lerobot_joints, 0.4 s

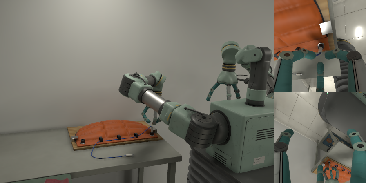R joints 112 27 -62 124 -103 137 146, 295 -106 257, 0 0 -100, 0 100 0, 142, tips 0 -82 147, 71 41 147, -71 41 147. L joints 107 24 -105 84 -110 107 -55, 546 141 85, -2 8 -100, 20 -98 -8, 25, tips 0 21 132, 18 -10 132, -18 -10 132. Torso joints 208. Base. Camera -678 777 607, 89 -39 -24, -40 -92 3
{"right_j1.pos": 112.2, "right_j2.pos": 27.3, "right_j3.pos": -62.3, "right_j4.pos": 123.7, "right_j5.pos": -102.9, "right_j6.pos": 137.2, "right_j7.pos": 145.7, "right_grip.pos": 100, "right_thumb_x.pos": 0.0, "right_thumb_y.pos": -81.8, "right_thumb_z.pos": 146.7, "right_index_x.pos": 70.7, "right_index_y.pos": 40.8, "right_index_z.pos": 146.7, "right_middle_x.pos": -70.7, "right_middle_y.pos": 40.8, "right_middle_z.pos": 146.7, "left_j1.pos": 106.7, "left_j2.pos": 24.3, "left_j3.pos": -105.0, "left_j4.pos": 84.4, "left_j5.pos": -109.6, "left_j6.pos": 106.8, "left_j7.pos": -54.7, "left_grip.pos": 18, "left_thumb_x.pos": 0.0, "left_thumb_y.pos": 20.9, "left_thumb_z.pos": 132.4, "left_index_x.pos": 18.1, "left_index_y.pos": -10.4, "left_index_z.pos": 132.3, "left_middle_x.pos": -17.6, "left_middle_y.pos": -10.1, "left_middle_z.pos": 132.2, "t1.pos": 208.2, "forward.pos": 0.0, "left.pos": 0.0, "turn_left.pos": 0.0}

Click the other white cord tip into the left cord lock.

{"right_j1.pos": 112.2, "right_j2.pos": 27.3, "right_j3.pos": -62.3, "right_j4.pos": 123.7, "right_j5.pos": -102.9, "right_j6.pos": 137.2, "right_j7.pos": 145.8, "right_grip.pos": 100, "right_thumb_x.pos": 0.0, "right_thumb_y.pos": -81.8, "right_thumb_z.pos": 146.7, "right_index_x.pos": 70.7, "right_index_y.pos": 40.8, "right_index_z.pos": 146.8, "right_middle_x.pos": -70.7, "right_middle_y.pos": 40.8, "right_middle_z.pos": 146.8, "left_j1.pos": 106.7, "left_j2.pos": 27.0, "left_j3.pos": -104.3, "left_j4.pos": 87.2, "left_j5.pos": -109.1, "left_j6.pos": 106.1, "left_j7.pos": -55.2, "left_grip.pos": 18, "left_thumb_x.pos": 0.0, "left_thumb_y.pos": 19.9, "left_thumb_z.pos": 132.4, "left_index_x.pos": 18.3, "left_index_y.pos": -10.6, "left_index_z.pos": 132.5, "left_middle_x.pos": -17.8, "left_middle_y.pos": -10.3, "left_middle_z.pos": 132.3, "t1.pos": 208.1, "forward.pos": 0.0, "left.pos": 0.0, "turn_left.pos": 0.0}
